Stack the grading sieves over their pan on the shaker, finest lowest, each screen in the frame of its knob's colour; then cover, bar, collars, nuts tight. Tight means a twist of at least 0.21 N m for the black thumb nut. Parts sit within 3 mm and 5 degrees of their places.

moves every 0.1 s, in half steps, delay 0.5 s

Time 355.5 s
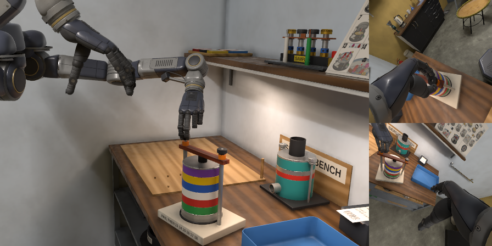C514 R456528441500600500599500516096t515488623i521606624m504606625r487607622l472604602e375524410 L502578537500600500518500598020t515470624i524435625m506436625r490457556l478458551e440535593

L496498501502444499500t501502500i500497500m500498500
L497498503499432498500t501502500i500496500m500497500
L497498503499424498500t501503500i500496500m500496500
L496498501500416500500i500499500e482486556
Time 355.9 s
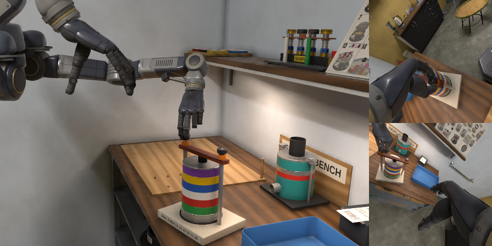C514 R456528441500600500599500516096t515488623i521606624m504606625r487607622l472604602e375524410 L502578537500600500517500599020t515471624i524435625m506436625r490457556l478458551e440535594

L494498499498416501500t500502500r500501502l500501501
L496498501497418500500i500500501r500503503l501503503
L497498500500416500500i500499500m500499500r500502506l501502505
L497498500500414500500r500501504
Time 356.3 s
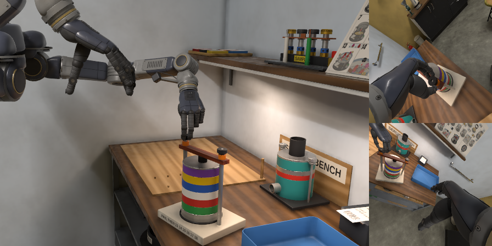C514 R456528441500600500599500516096t515488623i521606624m504606625r487607622l472604602e375524410 L501578537500600501479499598026t514474624i524432625m506434625r490457556l478458551e437538608

L497498500500412500500r500500503l500500502
L498498501500408500500r500500502l500500502
L498498501500402500500r500500502e519480422
L498498501500400500500r500500502l500500502
